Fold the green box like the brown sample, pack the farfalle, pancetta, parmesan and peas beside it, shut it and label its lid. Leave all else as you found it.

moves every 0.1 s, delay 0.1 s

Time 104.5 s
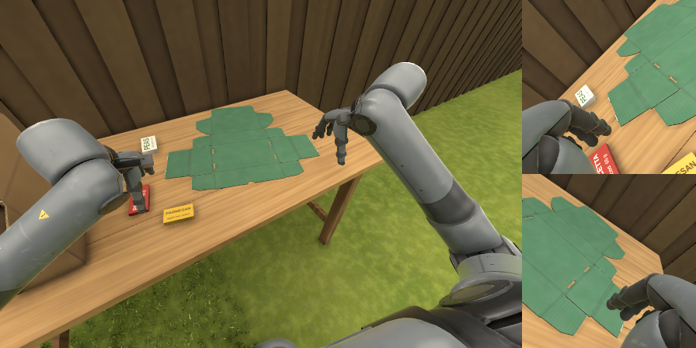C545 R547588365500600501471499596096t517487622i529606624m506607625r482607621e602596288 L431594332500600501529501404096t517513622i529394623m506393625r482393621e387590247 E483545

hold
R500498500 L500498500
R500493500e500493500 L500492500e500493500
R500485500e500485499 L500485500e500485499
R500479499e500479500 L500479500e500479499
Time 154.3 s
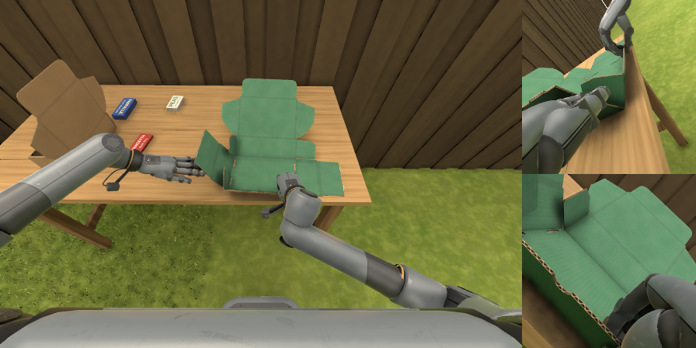C554 R520654340502597525490475596000t518541621i524557624m506556623r487549618e593615250 L435645352514599503403514481028t558397574i533357597m506348603r478356597e383582263 E500554

R502508495505499500500 L532491524499512502500m500498497
L534495513500507504500i500500499m500498497
Ri499483493r500501500 L532499506500503504500
L528501503500501503500i500500501e508501512
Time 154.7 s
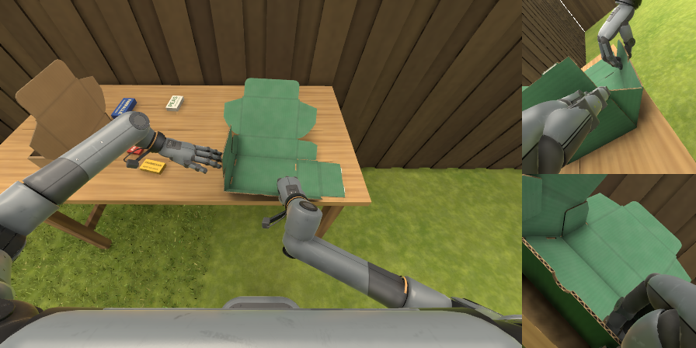C554 R520654339502596529489471595000t518541621i524557624m506556623r487550618e594615247 L448643357510600501401510491028t558397574i533357596m506347601r478356597e390585275 E500554

L526503502500500502500e507501510
L521504502500500502500m500499500
L500503500500500499500
Rt500523489r500501501 L475500497500499497500m500499499
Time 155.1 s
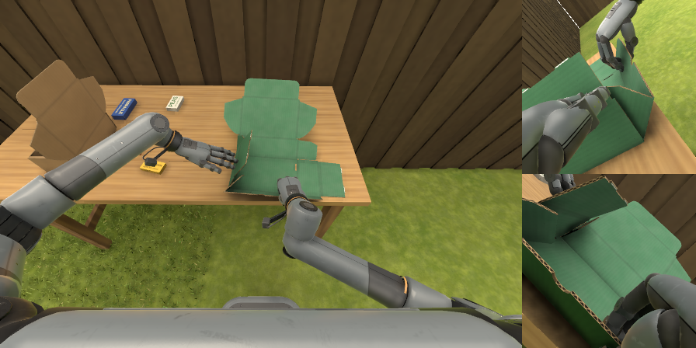C554 R520654339502596529489471595000t519541621i524557624m506556623r487551618e594615247 L453644358509600501401509491029t558397574i533357597m506346600r478356597e392585277 E500554

L461501494500497496500m500501500
L460502492500496496500m500503503
L463506488500494498500m500502502
L467508483500492500500m500499498
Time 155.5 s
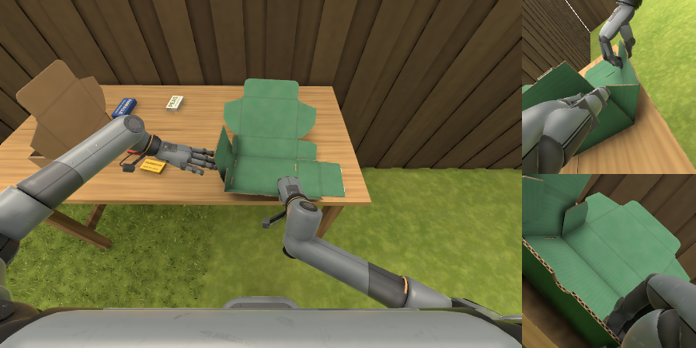C554 R520654339502596529489471595000t518541621i524557624m506556623r487551619e594615247 L437645354514599502402514485026t558397574i533357597m506351607r478356597e386584269 E500554

R500506501493499500500 L477505472500492501500m500495494e480486467
R500505504488499499500 L489500463500493502500m500495494e479480465
R500505505486499499500 L496498460499493502500e480474463
R500505505485499499500 L498498460499493502500e484473465
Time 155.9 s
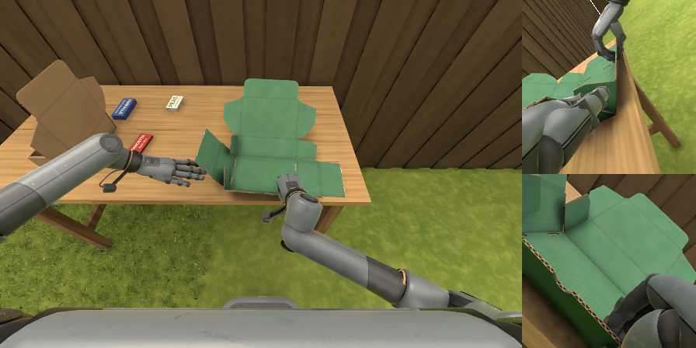C554 R520654341503599516489484598000t518541621i524557624m506556623r487551619e593614253 L430645337511599503405512472027t558397574i533357597m506350605r478356597e377575254 E500554

R500505505485499499500 L497498460499493501500m500500499e487469467
R499506504485499499500 L497498460499493501500e489462470
R499506504485499499500 L497498460499493502500m500500499
R499506504486499499500 L498498463499494502500m500495494
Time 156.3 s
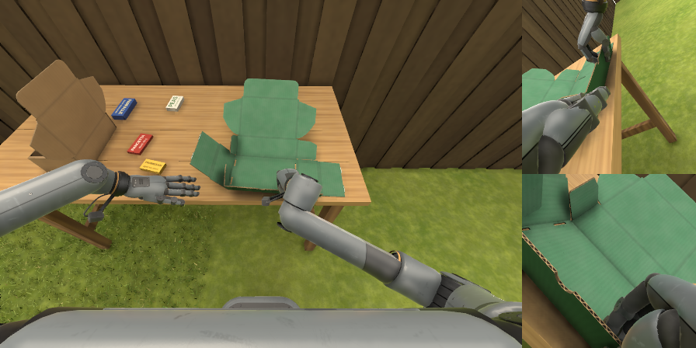C554 R520653342503600500489500599000t517541621i524557623m506556623r487551619e591613260 L429644322509600504407509463025t558397574i533357597m506353608r478356597e373559240 E500554

R499507502490499499500 L499499477
Lm500495494
hold
R499507498 Lm500497496
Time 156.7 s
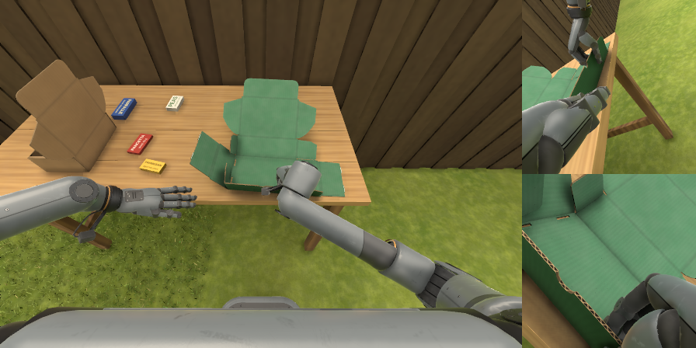C554 R520652343504600494489507599000t517540621i524557623m506556623r487551619e589613263 L429644315508600503408509461026t558397574i533357597m506350606r478356597e372551238 E500554

hold
hold
L500500501
hold
L500500501
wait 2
Lt503502501i500502502m500498498
Rt500522489m500495497 Lt517516509i499509510m500502501r500502503
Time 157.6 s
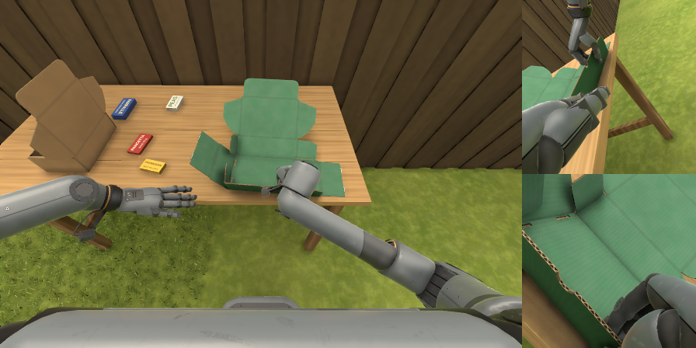C554 R520652343504600494489507599000t517541621i524557623m506556623r487551619e589613263 L429644315508600503408509461027t558397574i533358597m506350605r478356597e372551238 E500554

Lt522544527i497521519m500517512r501510510
Lt504572542i496530522m500534518r502521517
Lt463589541i497523514m500532513r503529518
Lt440576523i499513507m500521507r502520512
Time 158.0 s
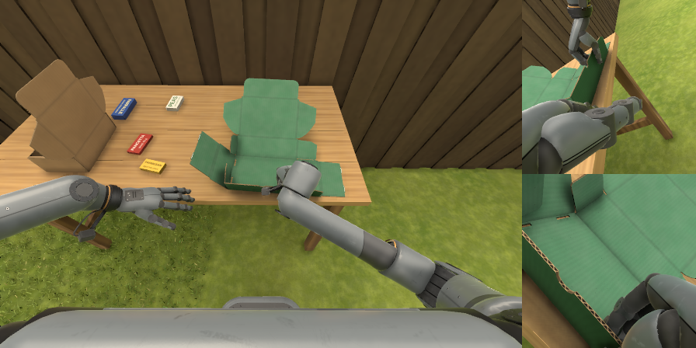C554 R520652343504600494489507599000t517540621i524557623m506555623r487551619e589613263 L429644315508600503408508461055t576450608i530383618m506375620r480371610e372551238 E500554

Lt455544507i499507503m500512503r501513506
Lt474521497m500507502r501509504
Lt490509498
hold
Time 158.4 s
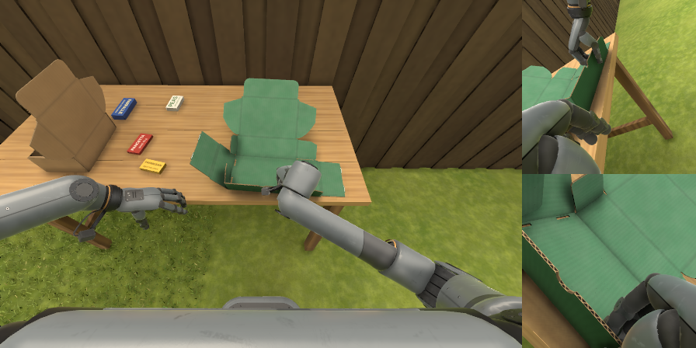C554 R520652343504600494489507599000t517540621i524557623m506555623r487551619e589613263 L429644315508600503408508461096t519511623i529393623m506392625r482391621e372551238 E500554

hold
hold
L519494511496499499500t499495502i500505502m500505500r500505500
L537488521492499499500t499492502i499508502m500508500r501508500
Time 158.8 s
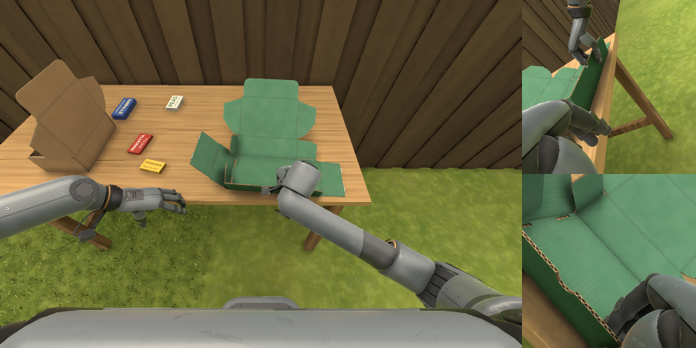C554 R520652343504600494489507599000t517540621i524557623m506555623r487551619e589613263 L432643317508600501409508460096t517512622i529395624m506394625r482394621e372554240 E500554

L545485526491499499500i499510501m500510500r501510500
L545485526491498499500t500494500i499507500m500505500r500505500
L545485525491498499500t500495500i500504500m500504500r500504500
L545486525491498498500t500494500i500505500m500507500r501506500
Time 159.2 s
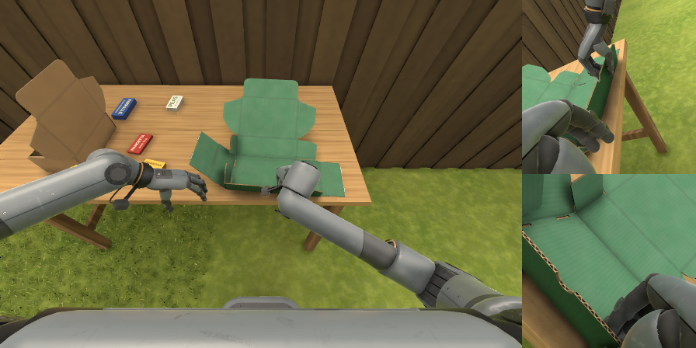C554 R520652343504600494489507599000t517540621i524557623m506555623r487551619e589613263 L451636327509599488410503457082t517503624i528405625m506403625r483403621e376569253 E500554

L545488524491498498500t500490500i499510500m500512500r501511500
L543490522492497499500t500497500i500501500m500500499r500505500
L531494516494492498500t500485500i500506500m500502500r500505500
L519498509497486497500t500498500i500502500m500504500
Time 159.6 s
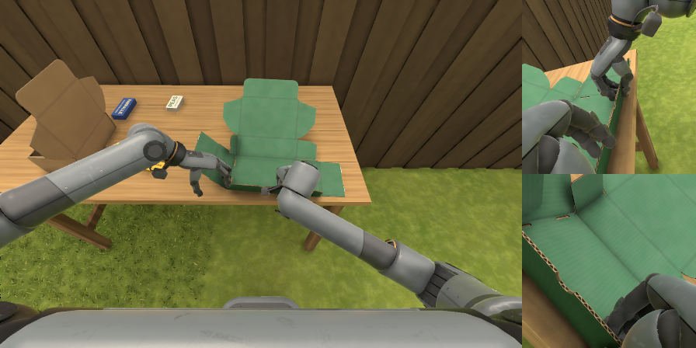C554 R520652343503600494489507599000t517540621i524557623m506555623r487551619e589613262 L468632335513596476413499452068t517494624i527411625m506408624r484411621e383580268 E500554

L512501505498482497500t500497499m500505500r500504500
R499507498 L511502504498482498500t500499500i500503500m500505500r500505500
L512503505498482498500t500498500m500504500
R500507498 L513503505498482498500t500497500i500503499m500505500r500503500
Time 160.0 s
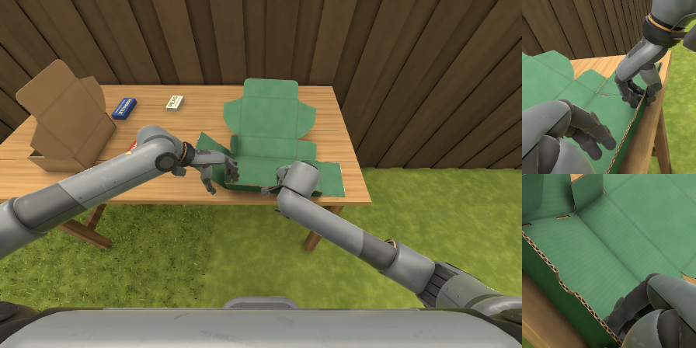C554 R520652343504600494489507599000t517540621i524557623m506555623r487551619e589613263 L475633338523595478431500428057t517490624i527416625m506416625r484417621e384583266 E500554

L513504504498482498500t500496500i500501500m500501500
L514504504498483497500t500488499i500505499m500503499r500502500
L513504503498483497500t500499500i500501500m500501500
L513504504498482498500t500495500i500505500m500504500r500502500
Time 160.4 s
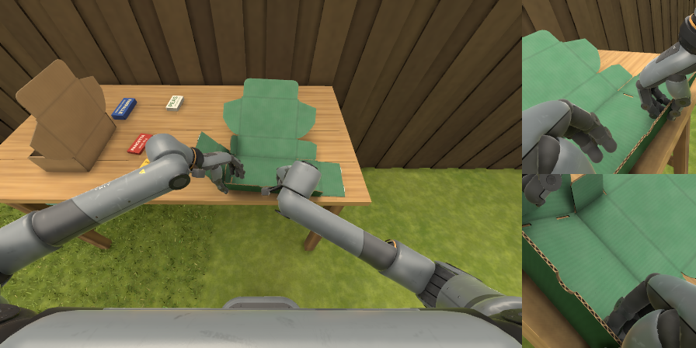C554 R520652343504600494489507599000t517540621i524557623m506555623r487551619e589613263 L480634339531593482449500414047t517482623i527420624m506418624r484419621e388590264 E500554

L513504504498482498500t500504500i500501500m500502500
L513504504498482498500t500502500m500502500r500502500
L512504504498482498500
L512507504498483498500t500498500i500503500m500502500r500503500e517520495
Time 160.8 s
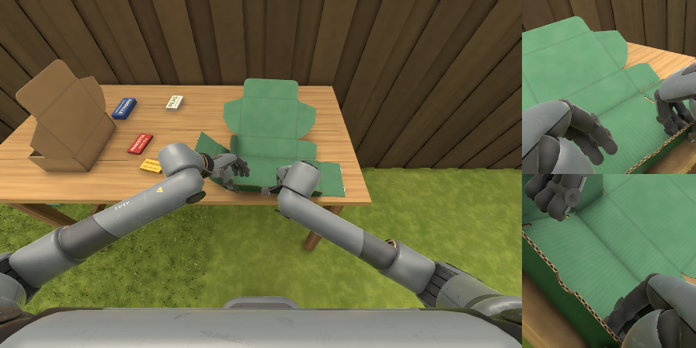C554 R520652343504600494489507599000t517540621i524557623m506555623r487551619e589613263 L486635341539591489477498403048t517485623i526421624m506421624r485421621e394600261 E500554

L512513505498486498500t500497500i500502500m500501500r500503500
L510521506498489499500t501490499i500506500m500502500r500505500
L507534509499494500500t500497500i500503500m500504500r500504500
L503541510500498500500t500497500i500504500m500505500r500505500
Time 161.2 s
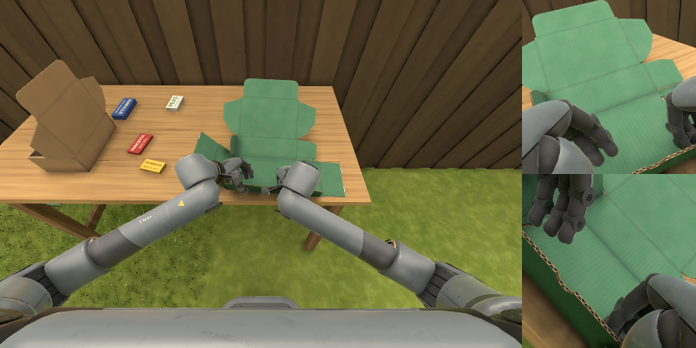C554 R520653343504600494489507599000t517540621i524557623m506555623r487551619e589613263 L490647345541591492491496401037t517479623i526426624m506424624r485426621e402607260 E500554

L501529506t499499500i500504500m500505500
L500511502t499500500i500501500m500500501
Lt501488498i500506499m500503499
Lt500500501i500501500m500502500r500503500
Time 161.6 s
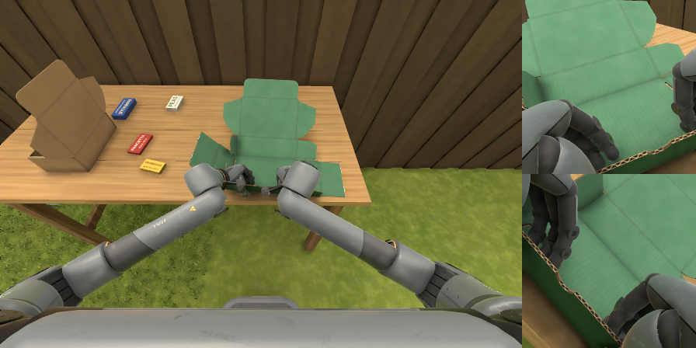C554 R520653343504600494489507599000t517540621i524557623m506555623r487551619e589613263 L490652345542591493491496401028t517474623i526430624m506428624r485429621e404609259 E500554

Lt500498501i500503501m500505500r500504500
Lt500503501i500499501m500501501
Lt501491498i500505499m500502499
Lt500498500i500503500m500502500r500503500
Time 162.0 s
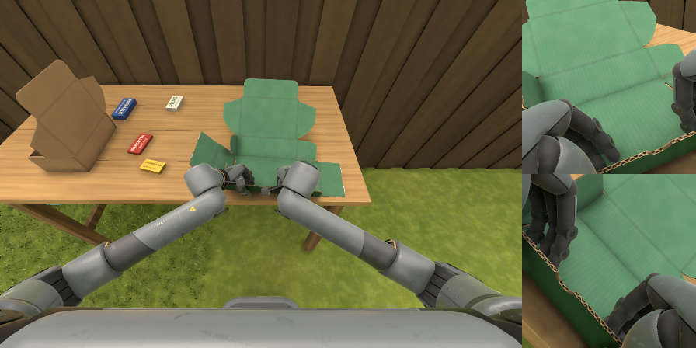C554 R520653343504600494489507599000t517540621i524557623m506555623r487551619e589613263 L490651345542591493491496401023t517471623i525433624m506431624r486433621e404609259 E500554

Lt500498500i500502500m500501500
Lt501489497i499507498m500504499
Lt500499500i500502500m500504500
Lt500494498i500504499m500502499
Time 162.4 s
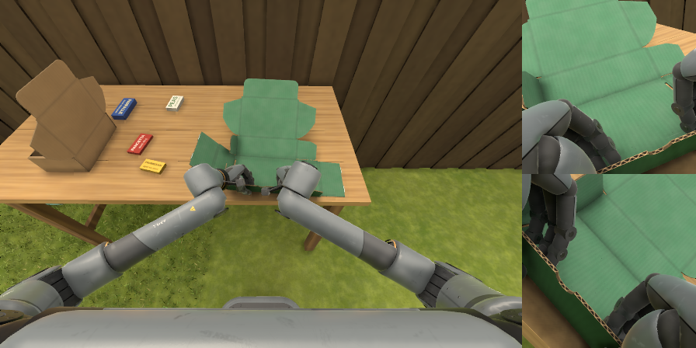C554 R520653343504600494489507599000t517540621i524557623m506555623r487551619e589613263 L490651345542591493491496401014t518467622i525437624m506435624r486435621e404609259 E500554

Lt499505502i500498501m500500501
Lt500499500i500501500m500501500r500503500
Lt501490497i500505498m500503499
Lt500500501i500502500m500504500
Lt500496499i500502500m500501500
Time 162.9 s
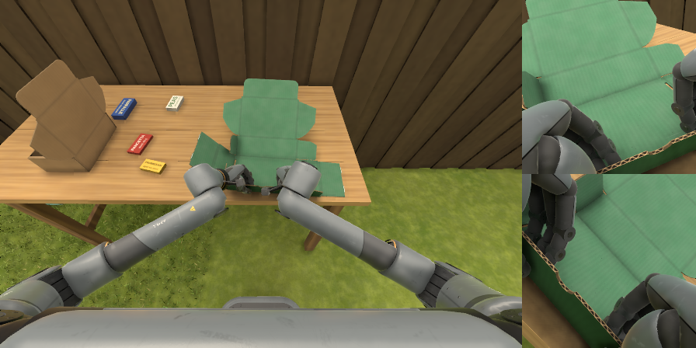C554 R520653343504600494489507599000t517540621i524557623m506555623r487551619e589613263 L490651345542591493491496401009t517464622i525440623m506438624r486438621e404609259 E500554

Lt501488496i500505499m500503499r500503500
Lt502479492i499511496m500506498r500501500
Lt501487496i499507498m500504499r500504500
Lt503481492i499508497m500504499r500505498
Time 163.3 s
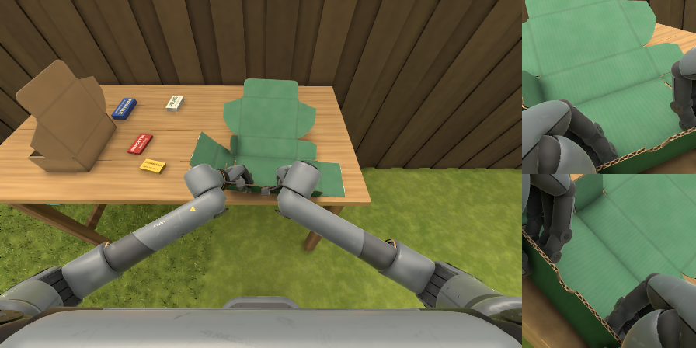C554 R520653343504600494489507599000t517540621i524557623m506555623r487551619e589613263 L490652345542591493490496401001t517460621i524444623m506441623r486439622e404609259 E500554

Lt504478489i499511496m500505498r501506498
Lt504476488i499511495r501507498
Lt504474487i499513495m500507498r500506498
hold
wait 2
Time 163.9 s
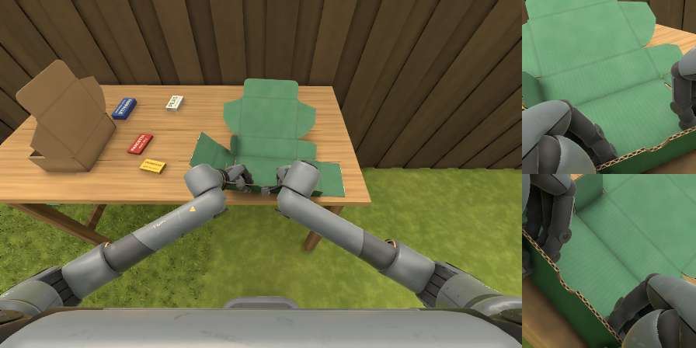C554 R520653343504600493489507599000t517540621i524557624m506555623r487552619e589613263 L490651345542591493490497401000t517459621i524446623m506442623r486440621e404609259 E500554

Rt500519492i499486495m500497499 Lt505473486
Rt499512495i500490497m500499500r500501501
Rt499507497i500494498m500500501
Rt500502499i500497499m500500499
Rt500499500i500500499m500500499r500500499
Ri500501500m500501500r500501499
Rm500501500
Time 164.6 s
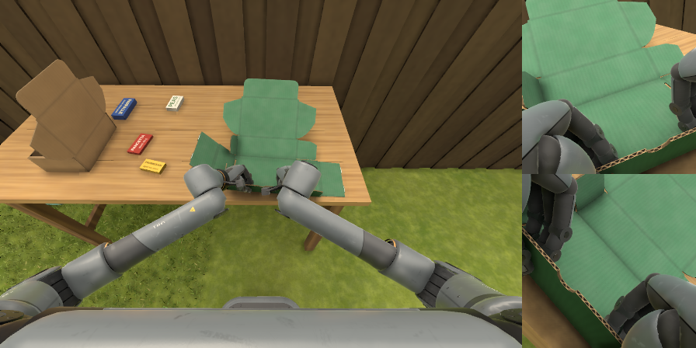C554 R520653343504600493489508599003t517539621i525560623m506556623r487552619e589613263 L490651345542591493490497401000t517460621i524446623m506442623r486440621e404609259 E500554

Rt500499500i500499500m500502500r500502500
Rt500495500i500503500m500505500r500505500
Rt500492501i500505500m500508501r499510501
Rt500492502i501506501m500506502r499510502
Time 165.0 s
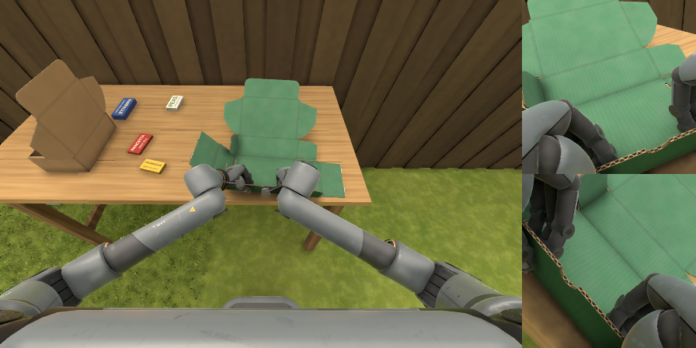C554 R520654342504600492489509599012t517535622i525564624m506562623r486558619e589613262 L490651345542591493490497401000t517459621i524446623m506442623r486440621e404609259 E500554

Rt500494502i500505501
R499498500t500494501i501507500m500504501r499506501
R499486498t500494500m500505500r499506500
R499472495t500497500i500501500m500503500r500503500
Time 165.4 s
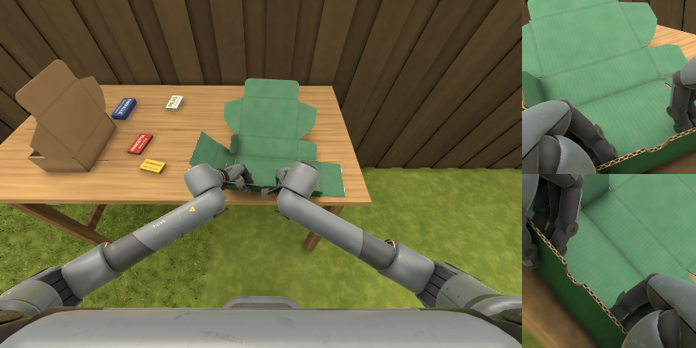C554 R520650341504600492488509599028t517526623i526572624m506568624r486568621e589613263 L490651345542591493490497401000t517459621i524446623m506442623r486440621e404609259 E500554

R500466493t500493500i500504500m500506500r499506500
R503467494500499500500t500496500i500501500m500504500r500504500
R521478499500494501500t500492500i500505500m500507500r499508500 L500501498500499500500
R540489504501489503500t500497500i500501500m500503500r500503500 L500501497501499500500
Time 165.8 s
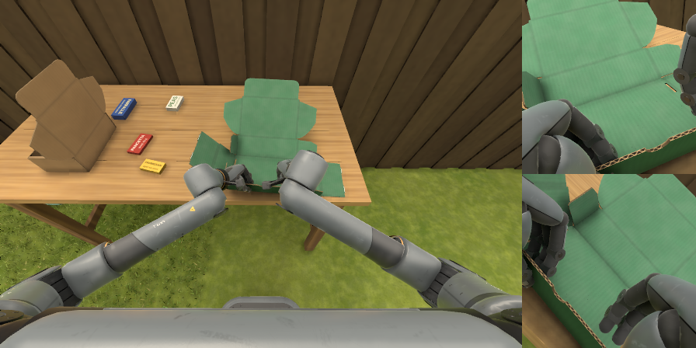C554 R526639340503600493482508598039t517520623i526575624m506574624r485575621e593611262 L491651345542591494491498400000t517459621i524446623m506442624r486440621e405609258 E500554

R550495506501487505500t500493500i501506500m500507500r499507500e542477475 L501500496
R552496506501487506500t500497500i500502500m500502500r500502500e541473475 L501500495501500500500
R551496507501487505500t500493500i501507500m500507500r499507500 L500501495501499500500
R549496507501486505500t500498500i500502500m500502500r500502500 L500501495501499500500t506473486m500507496
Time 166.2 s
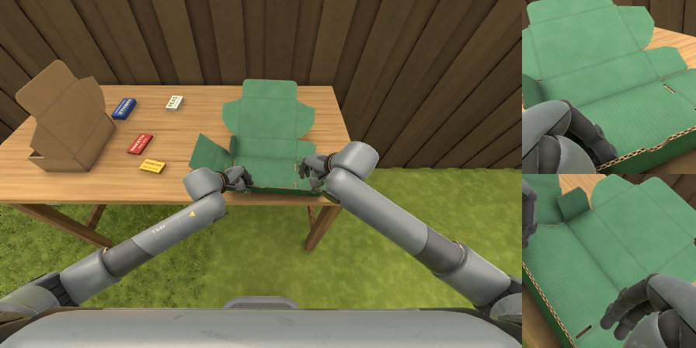C554 R544637342498600494465505594047t517515623i526579624m506579625r485579621e610600252 L490651344542591496491500400000t517459621i524446623m506442624r486440621e404610256 E500554

R549495506502486505500t500493500i501507500m500507500r499506500 L500500496501500500500
R549498507502487505500t500498500i500501500m500501500r500501500 L500501496501500500500
R544509515502486503500t500493500i501506500m500506500r499506500 L500502497
R538521524503484501500t500498500i500501500m500501500r500502500 L500503499
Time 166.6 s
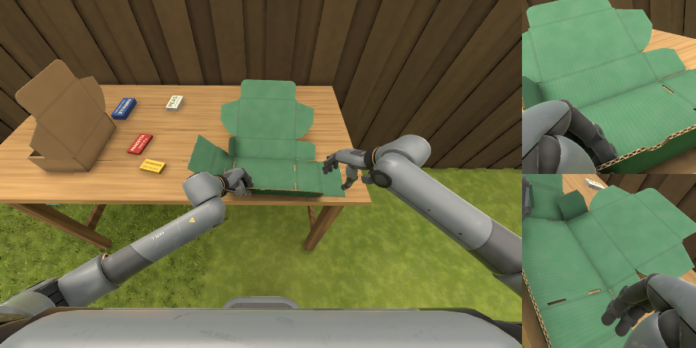C554 R567638348492600497443499582060t517509623i527585625m506585625r484585621e619588248 L490652342542591498492502400000t517459621i524445623m506442623r486441621e404611254 E500554

R535527529504482500500t500493500i501507500m500507500r499507500 L500504501
R534529530504482500500t500498500i500501500m500502500r500501500 L499505501
R534528531504483500500t500494500i501506500m500506500r499506500 L499506501
R533528532505483500500t500498500i500502500m500502500r500502500 L499507501
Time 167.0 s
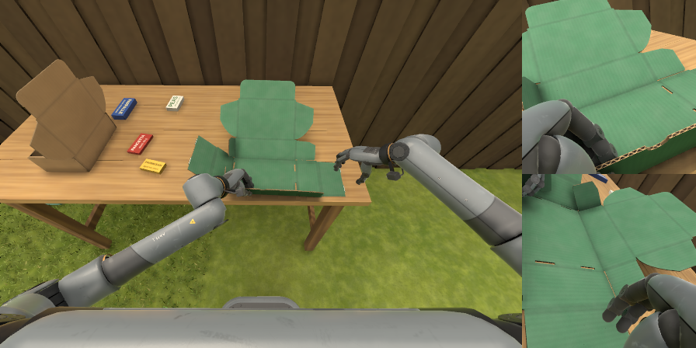C554 R582650362492600501424494565070t517504623i527590625m506590625r484590621e616589259 L490652342543590499491503400000t517459621i524445623m506442623r486441621e404611254 E500554

R531527532505483499500t500493500i501507500m500507500r499507500 L499508501t505473486i499513494m500507497r500503499
R529525530504484499500t500494500i501506500m500506500r499506500 L499509500
R519517521503489499500
R508508509 L499509501
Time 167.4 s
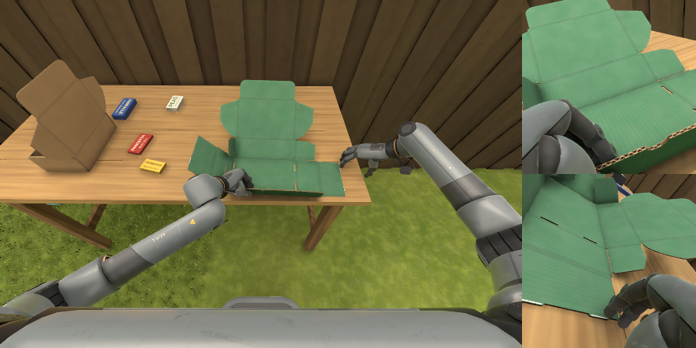C554 R591659372492600504413491548082t516497623i528596625m506596625r483596621e606591276 L491652342543590499491503400000t518459621i524446623m506442623r486441621e404611253 E500554

R503502501500500499500 Lt504473487m500506498r500504498
hold
hold
hold
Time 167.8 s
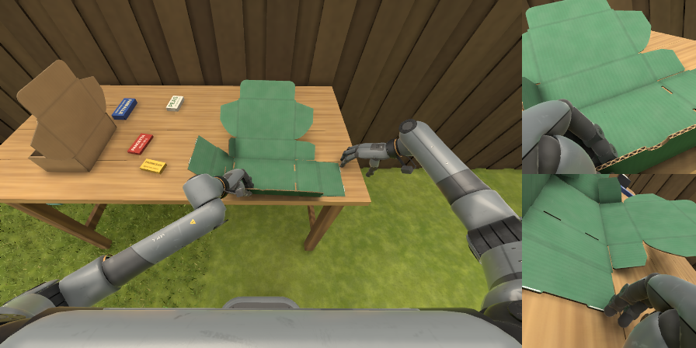C554 R592658372492600504413491549083t516497623i528596625m506596625r483597621e606591276 L491652343543590499491503400000t517460622i524446622m506443623r486442620e404611254 E500554

R500502502
R500503503
hold
hold
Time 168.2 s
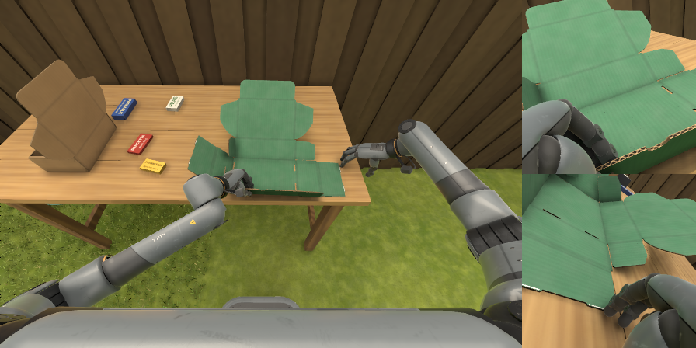C554 R592659372493600505413491549083t516497623i528596625m506596625r483597621e606591277 L491652343543590499491503400000t517460622i524446622m506443623r486442620e404611254 E500554

hold
Rt501500500i500501500
Rt520512502i501510497m500505500r500501500
Rt548538494i503524491m500517499r499510498 Lt504473486r500503499
Rt557564476i504534482m500538491r497527492
Rt536585458i504531480m500546481r496536485
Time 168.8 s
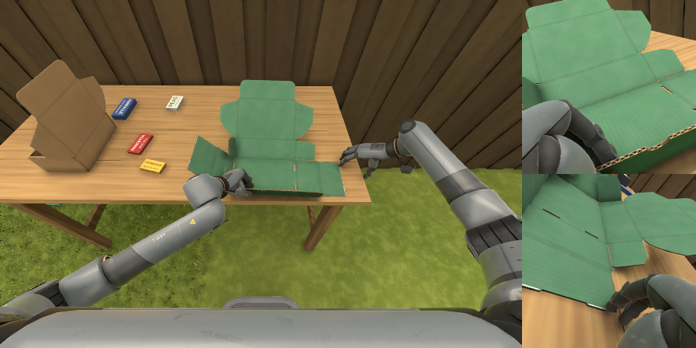C554 R593658372493600505413492549079t563522620i531619616m506616623r482608619e606591277 L490652343542591499491503400000t517459622i524446622m506443623r486442620e404611254 E500554

R496505501t496581454i502521484m500536479r497534480
Rm500515489r498517488
Ri501505494m500507493r499509491
R501501501i500502498r499505495
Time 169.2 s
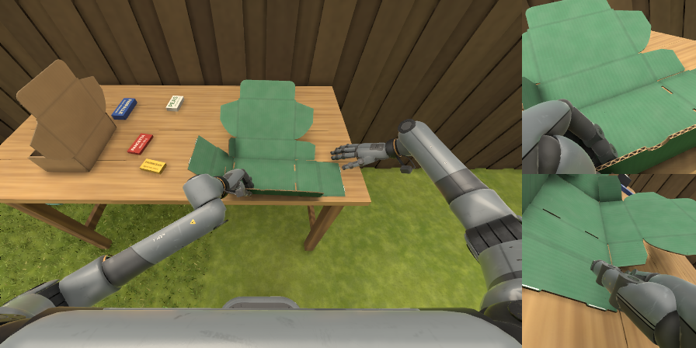C554 R592659372493600504413491549027t561602574i533640600m506650604r479640601e606591277 L491652343543590499491503400000t517459622i524446622m506443623r486442620e404611254 E500554

R497502504t497502500i500500499
R481509515500499500500i500500499
R465515524500498500500i500502497
R460515518500497500500t501500500 L499509501
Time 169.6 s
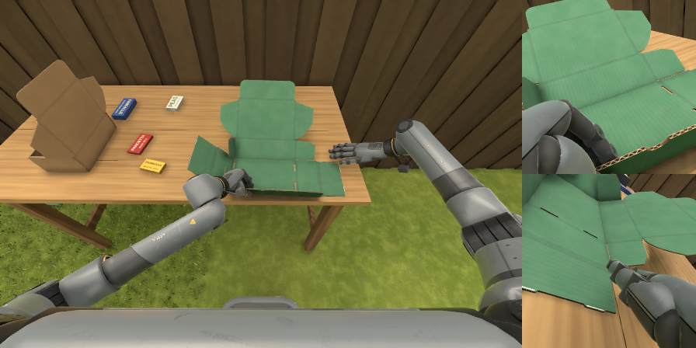C554 R586661376492600504413491548027t559603574i533640599m506653602r478644597e600592283 L490652343542591499491503400000t517459622i524446622m506442623r486441620e404611254 E500554

R464509505500496500500t499500500
R471498489500495500500t499500500
R475488480500493500500t497501500
R471485478500490500500t499501500m500502498
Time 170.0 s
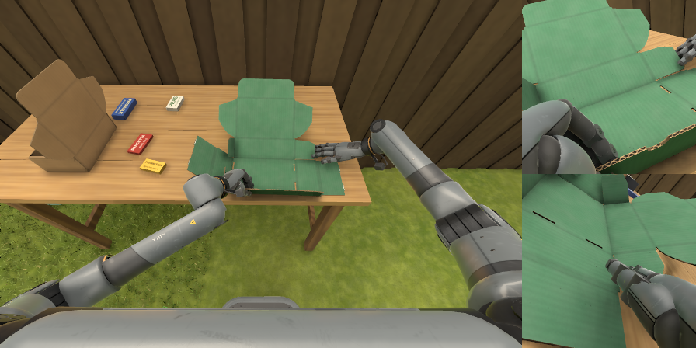C554 R571661374492600504410491542028t559603574i533643596m506651603r478644597e600595280 L490652343542591499492503400000t517459622i524446623m506442623r486442620e404611254 E500554

R468486484500490500500t498501500m500502497
R465494492499491500500t499500500
R460503498499491500500t501500500m500504496
R457509502499491500500t501500500m500507494
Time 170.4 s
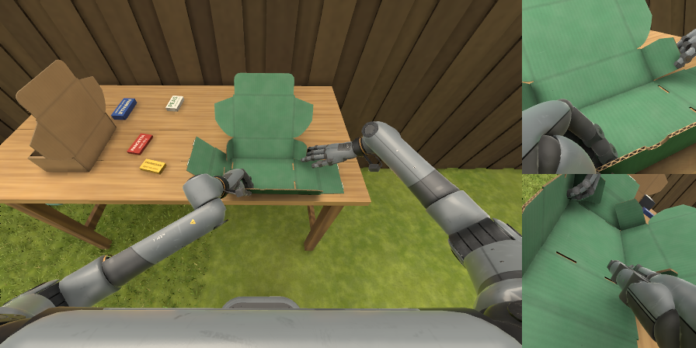C554 R560658370492600504406491533024t557603574i534646592m506643611r478644597e599596279 L490652343542591499492503400000t517459622i524446623m506443623r486442620e404611254 E500554

R460514505499491500500m500511489
R469514511500493500500t499500500i499496506m500511488 L500508500498500500500
R484513510500495500500i500499501m500508490
R511506495m500502498 L501508500
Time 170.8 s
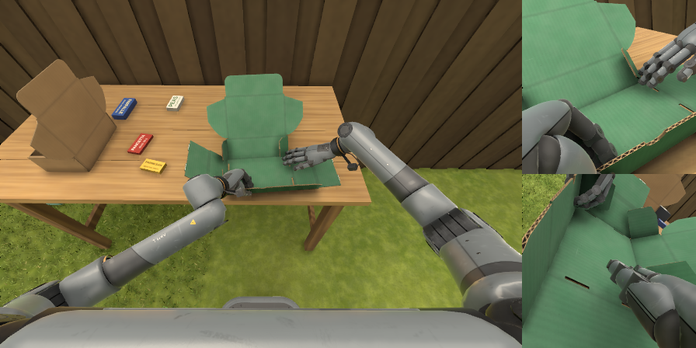C554 R545663373491600502403491523029t558603574i533643597m506655599r478645597e591598286 L490652343543590500493503400000t518459622i524445623m506443623r487444620e404611253 E500554

R535497482499498500500m500498502e525495482
R546493475499498500500i500499500m500497504r500500499 L500508499
R547494475500497500500i500499500r500499500
R545497476500497500500i500503496
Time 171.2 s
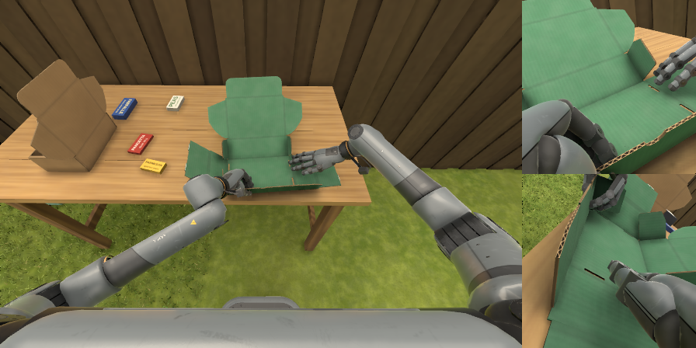C554 R559661365492600502402491520027t558603574i533639602m506653601r478644597e602596276 L490652343543590500493503400000t518459622i524445623m506443623r487444620e404611253 E500554

R544500477499497500500
R544504476499497500500
R542506475499497500500
R532507470
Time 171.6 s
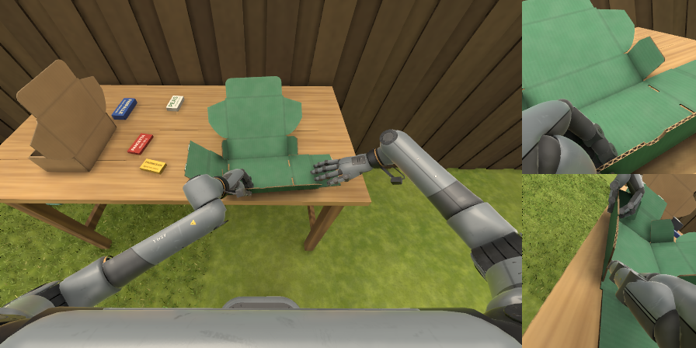C554 R581662352491600502401491515027t558603574i533639601m506653601r478644597e610594267 L490652343543590500493503400000t518459622i524445623m506443623r487444620e405611253 E500554

R521507464499499500500
R510506457e518492462
R500505455e517489459
R489505459
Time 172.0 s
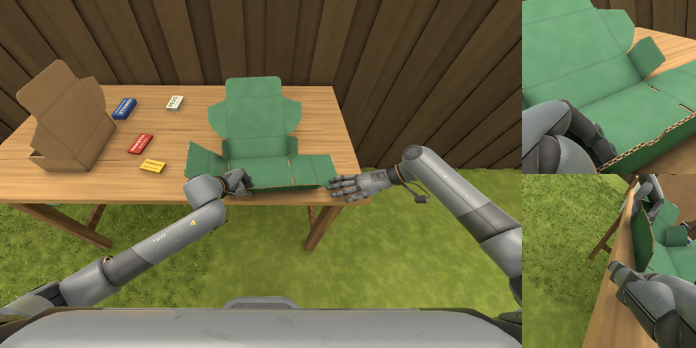C554 R586664334492600501401492514027t558603574i533640601m506653601r478644597e617590251 L490652343543590500493503400000t518459622i524445623m506443623r487444620e405611253 E500554

R478504471
R467502490
R464501505
R477500508
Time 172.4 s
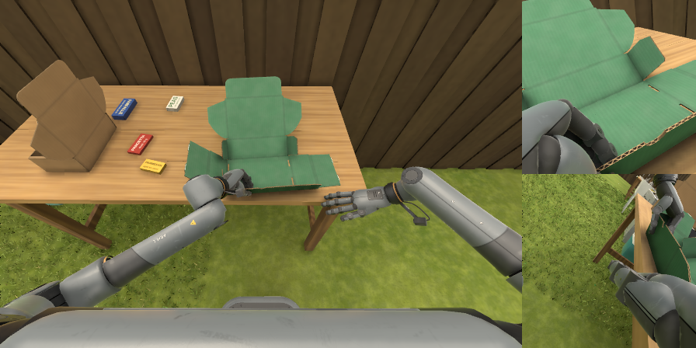C554 R574665328492600501401492514027t558603574i533640601m506653601r478644597e618591246 L490652343543590500493503400000t518459622i524445623m506443623r487444620e405612253 E500554

hold
R500500501
hold
R499500505500499500500
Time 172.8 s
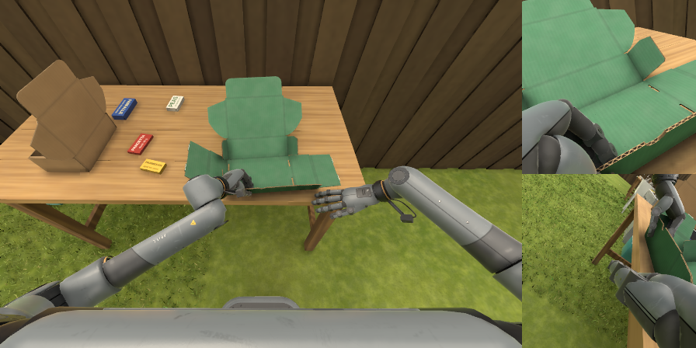C554 R571665328492600501401492514027t558603574i533640600m506653601r478644597e617592246 L490652343543590500493503400000t518459621i524445623m506443623r487444620e405612253 E500554

R497498521500498500500
R495496538500496500500
R494494547500493500500 Lt502474487i499514494
R491494550500490500500r500499501
